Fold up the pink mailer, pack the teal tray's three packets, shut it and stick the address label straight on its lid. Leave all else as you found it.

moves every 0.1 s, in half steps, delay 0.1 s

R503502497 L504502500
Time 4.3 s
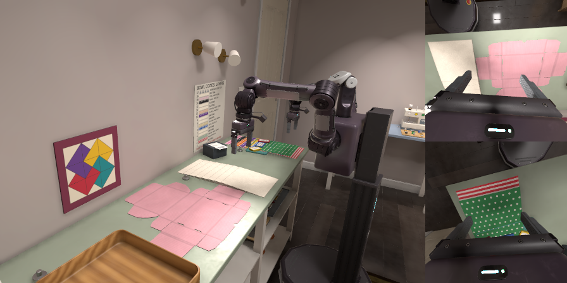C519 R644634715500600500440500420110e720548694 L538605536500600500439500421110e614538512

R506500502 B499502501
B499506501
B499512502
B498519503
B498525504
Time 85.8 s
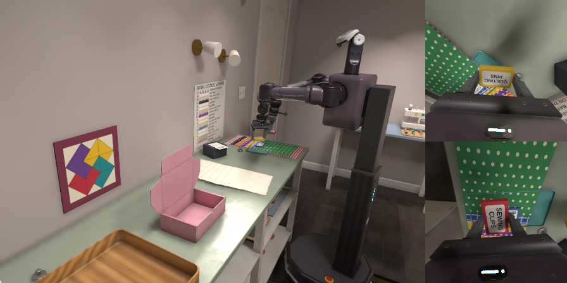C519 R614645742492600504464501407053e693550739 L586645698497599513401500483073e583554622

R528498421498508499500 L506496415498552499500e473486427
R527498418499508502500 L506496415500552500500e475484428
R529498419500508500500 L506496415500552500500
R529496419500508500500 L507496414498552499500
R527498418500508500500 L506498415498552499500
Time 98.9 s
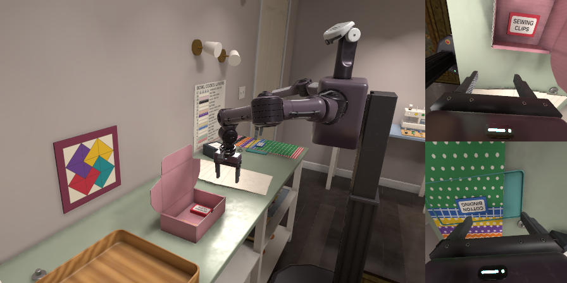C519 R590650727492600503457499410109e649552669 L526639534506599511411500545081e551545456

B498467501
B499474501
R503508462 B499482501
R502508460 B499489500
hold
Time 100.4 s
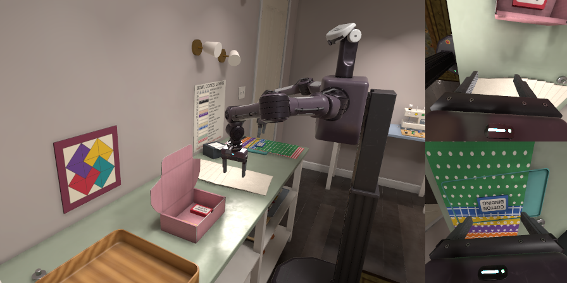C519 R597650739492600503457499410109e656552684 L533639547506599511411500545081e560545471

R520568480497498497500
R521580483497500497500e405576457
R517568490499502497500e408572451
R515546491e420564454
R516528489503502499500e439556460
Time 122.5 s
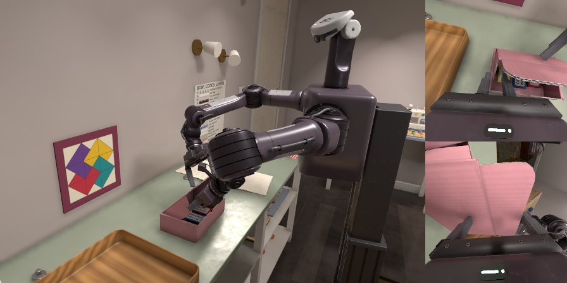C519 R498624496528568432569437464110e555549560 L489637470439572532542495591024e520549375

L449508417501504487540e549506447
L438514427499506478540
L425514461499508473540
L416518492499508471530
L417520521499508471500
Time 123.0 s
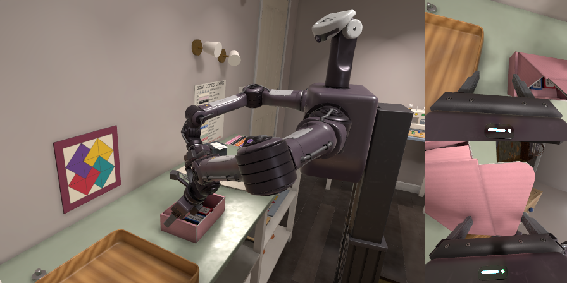C519 R499624496528569433569437464110e555549560 L472638453453582534544488589082e533549361

R512508497 L425522542499508471500
R516514494504500502500 L438524558499508471500
R521520492506500507500 L449524567499508471500e418506643
R521522492506500511500 L458526571498508471500
R521522492506500511500 L467526575497506472500
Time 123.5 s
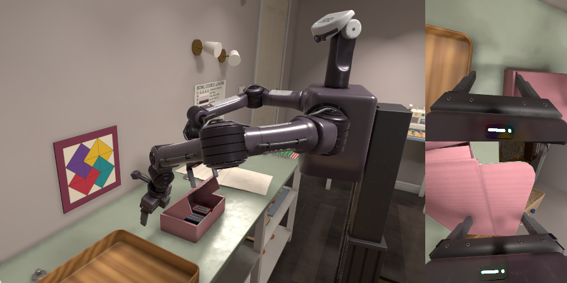C519 R500625495524571434572441462110e557550562 L453644468481591536546476586090e515547384

R518522493507500509500 L495528581499506473500
R517520492507500509500 L521528581499508471500
R514514493 L548526580499508471500
L568526580499508471500
L572528575498506475500
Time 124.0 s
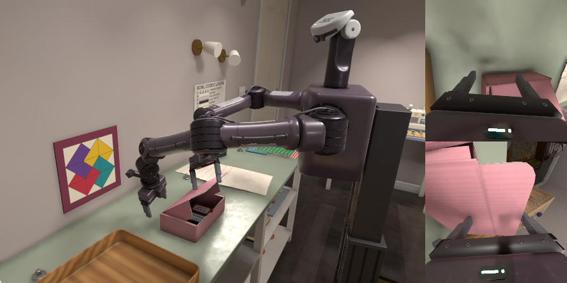C519 R502629494518576438576449460110e560551567 L455651492509593535544465583090e507553417

L576530572497506481500e534544643
L582544553
L579552530500504496500
R503506497 L559542506
R501508498502500501500
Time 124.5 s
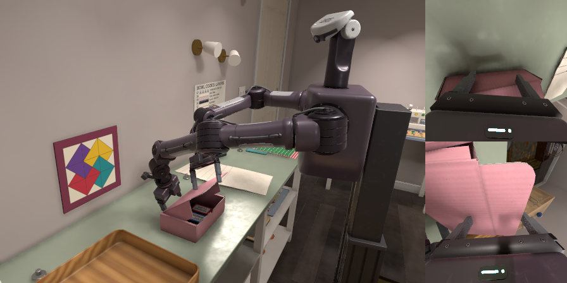C519 R502629494518576437576449460110e560552567 L468660509519592534542461582090e510560435

R498512499506500507500
R498518499509500515500
R497522501510500517500 L530508491
R494524504511502520500
R493528506516502529500
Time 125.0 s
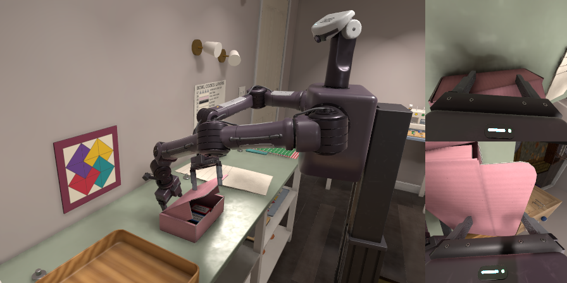C519 R502631494511581442582459459110e561551569 L468660509519592534543461581090e510561435

R491534507522502536500
R488540508528502541500
R482542512533504545500
R474544515534504537500
R468544519535504526500
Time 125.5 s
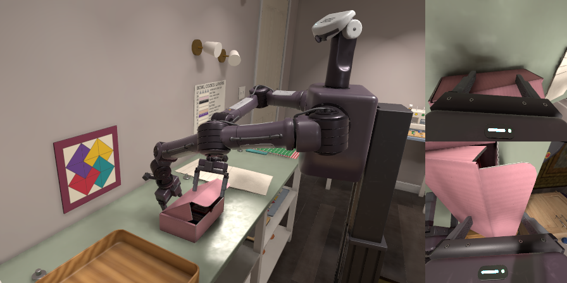C519 R503638494482590460589498455110e565552573 L468660509518592535543461581090e510561435

R463544519533506514500
R462544516528506501500
R468540514524504491500
R476526511517504486500
R496484500e480488470
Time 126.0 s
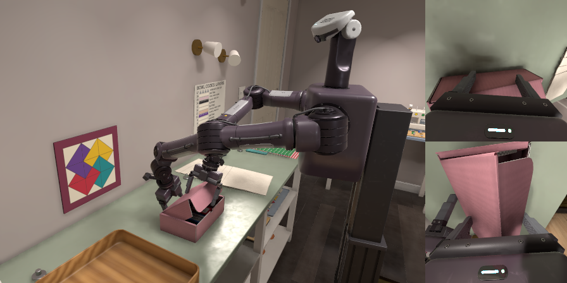C519 R494646499474596486588517455110e557551563 L468660510519592535543461581090e510561435

R515438491499502493500e501470503
R523412488490502489500e506466507
R523410488485500480500
R509414493483500473500
R497422497483500469467
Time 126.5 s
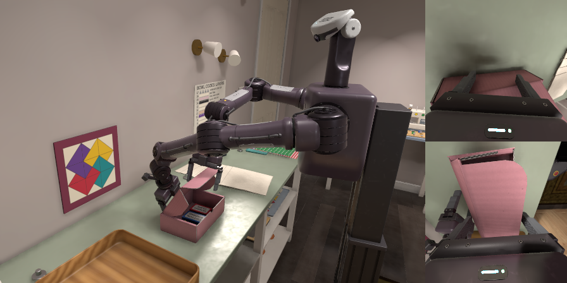C519 R497628497487597480589502454110e557542562 L468660509518592534542461582090e510561435

R498436495487500470500
R505456493490500472500e478472449
R497482501498498475500e472472429
R485500509504498482500e466484413
R488506508503498488500e472496429
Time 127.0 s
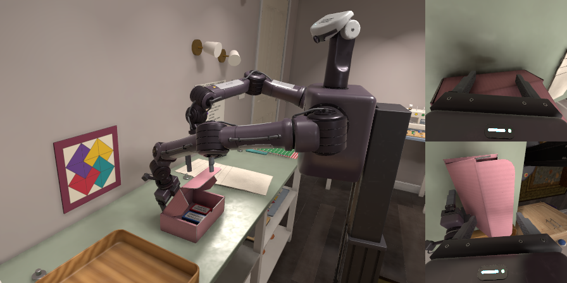C519 R494615498512595472586476455082e554533554 L467660509518592534542461582090e510561435

R497504503e483500453
hold
hold
hold
hold
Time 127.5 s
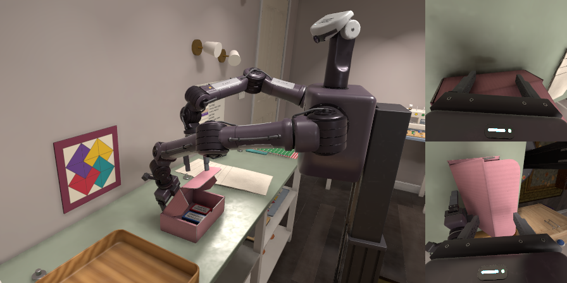C519 R492615500515595473586474455077e552531549 L468660509518592534542461582090e510561435

L534510491
hold
R510506498 L536510492
L537512490
hold
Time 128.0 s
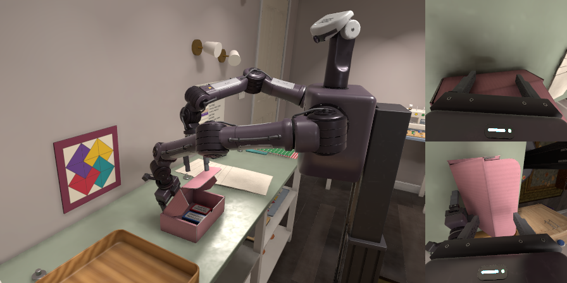C519 R492615499515595473586474455077e552531548 L468660509519592534542461582090e510561434

hold
L529510493
hold
hold
R530530487502500501500
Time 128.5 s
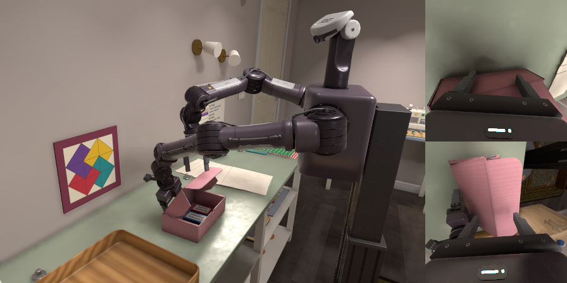C519 R492615499515595473586474455077e552531548 L469661509520592534542461582090e510561435

R546556479504500506500
R546560479505502509500
R537550481507502514500
R532548481511500520500
R527546483515498526500 L530506491
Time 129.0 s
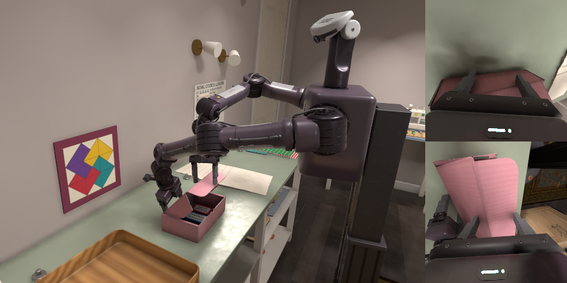C519 R501628495506597477587484454077e554536555 L469661509519592534542461582090e510561434

R519544486519500532500
R513542490520500535500
R504538495516500533500
R493532501515500531500e493512491 L529508493
R482528507512500523500
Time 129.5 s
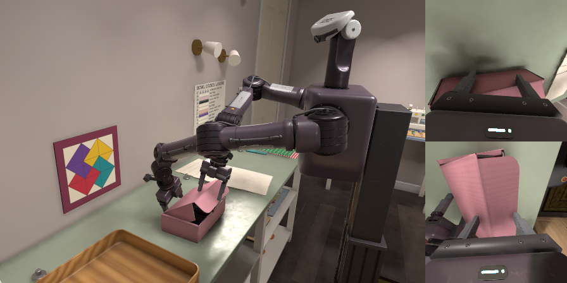C519 R504639493476597493587518454077e554540556 L469661509519592534542461582090e510561434

R473526512506500511500
R467528516499500497500
R463526519493500486500
R477516514494500489500
hold
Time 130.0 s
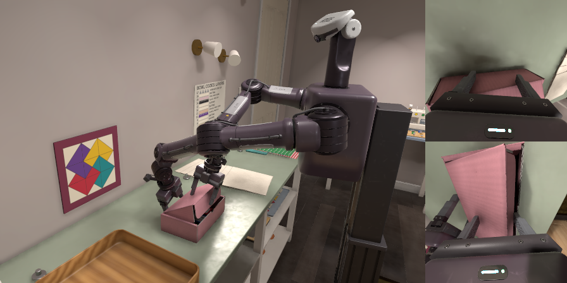C519 R496645498475597494587520455077e553543555 L469661509519592534542461582090e510561434

hold
hold
hold
R503502497500500500497
R503504497503500503496
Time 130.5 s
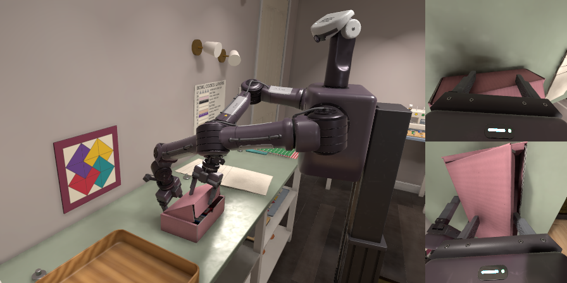C519 R495646498475597493587519455077e553543555 L469661509519592534542461582090e510561434

R503510497507500509509
R507514494506500511500
R512514492504500506500
R516510489
R518506488497500492500
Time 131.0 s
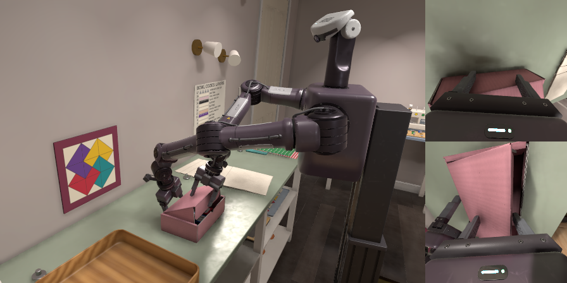C519 R496647498468595497585527456077e553544555 L469661509519592534542461582090e510561434

R516508487491500481500
R515510491484500471500e500516500
R515512491482500466500
R512516492483500464500
R512518492484500467500
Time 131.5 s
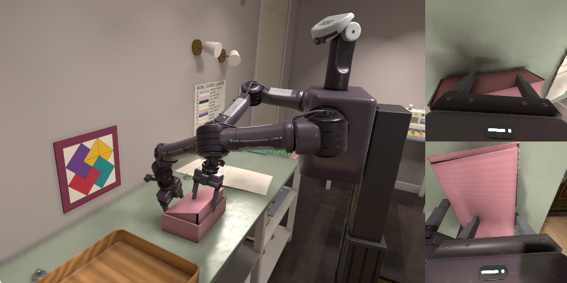C519 R499648496487598487589505454077e553545555 L469661509519592534542461582090e510562433

R512522492485500469500
R514526493487502475500
R513534495490502483500
R509526495
R509512495
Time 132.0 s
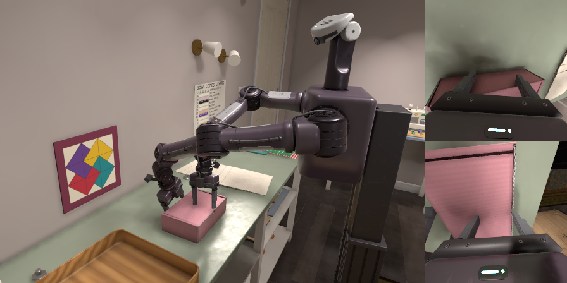C519 R500652496503598479588487454075e552550552 L470662509520592534543461581090e510562434

hold
hold
hold
R511468505498500495460 L512474492489502504460
R514430519498500495460 L506438492479502508460
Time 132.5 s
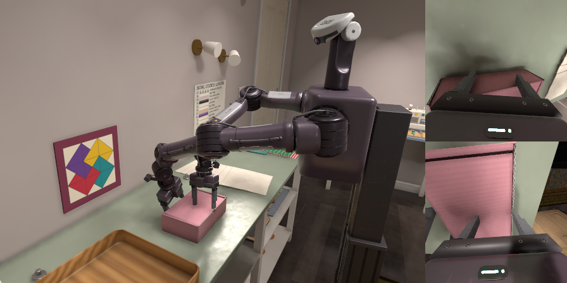C519 R500652496504598479588486454076e552550552 L470661509519592533542462582090e510562434

R519432552502502501460 L516422489476502509460
R527460584508504508460 L536426487474502509500
R528482602512506512472e539478556 L551434483474502509460
R525492607518506514500e539480550 L562442477474502509467
R522496605519508517500e541488546 L572462464474502509500
